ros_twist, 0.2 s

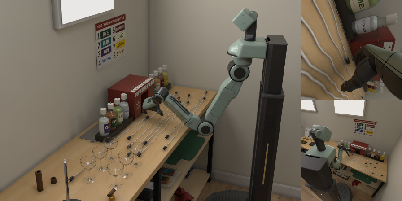R 601 -98 53, -19 -62 -77, 97 -21 -7, 65, tips 20 -2 149, 20 113 150, 8 52 89, -14 48 80. Base. Camera 155 2368 1125, 17 -91 -37, -98 -19 0

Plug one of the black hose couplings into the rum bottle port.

twist: {linear: {x: 0.045, y: -0.037, z: -0.031}, angular: {x: 0.00, y: 0.02, z: -0.01}}
gripper: {position: 0.060}
thumb: {thumb_x: 0.001, thumb_y: 0.030, thumb_z: 0.001}
index: {index_x: 0.000, index_y: -0.022, index_z: 0.002}
middle: {middle_x: 0.000, middle_y: 0.000, middle_z: 0.000}
ring: {ring_x: 0.000, ring_y: 0.000, ring_z: 0.000}
cmd_vel: {linear: {x: 0.000, y: 0.000}, angular: {z: 0.00}}
